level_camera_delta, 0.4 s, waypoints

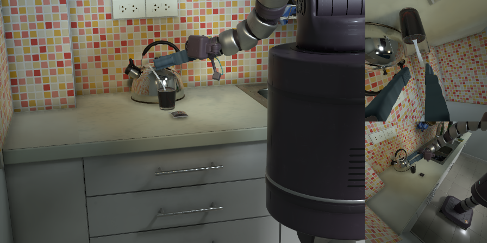R -87 337 1790, -94 29 17, -20 -6 -98, 50. Camera 1340, -1 29 96, 100 3 0

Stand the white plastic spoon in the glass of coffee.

R539458469499499500530
